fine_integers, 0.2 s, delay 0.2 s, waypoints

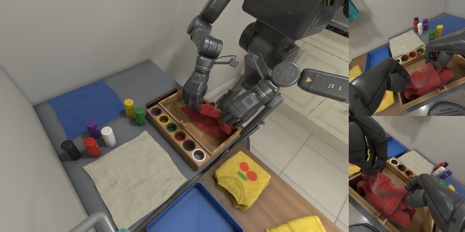R 400 92 86, -9 19 -98, 91 41 -1, 0, tips 15 48 121, 22 57 125, 4 57 124, -13 53 122, -28 55 109. L 359 190 122, -1 -31 -95, -98 -17 7, 0, tips 15 -47 121, 17 -59 126, 4 -54 124, -12 -51 122, -28 -53 109. Base. Camera 755 425 608, -37 -50 -78, -86 50 8
40003,9160,8625,-16141,-24794,-1620,0,1459,4768,12063,2227,5710,12521,359,5686,12424,-1255,5258,12170,-2790,5452,10932,35863,19047,12231,22066,-18403,2820,0,1483,-4718,12065,1696,-5881,12567,357,-5361,12375,-1244,-5117,12206,-2807,-5298,10939,0,0,0

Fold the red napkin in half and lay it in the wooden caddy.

40141,9220,8507,-15977,-24911,-1603,0,1932,6856,10882,2025,4112,11771,427,4932,12088,-1257,5342,12172,-2772,5543,10934,35922,19060,12316,22064,-18405,2825,10,1873,-6822,10940,1956,-3883,11746,475,-4847,12151,-1244,-5179,12205,-2798,-5294,10940,0,-2,-3
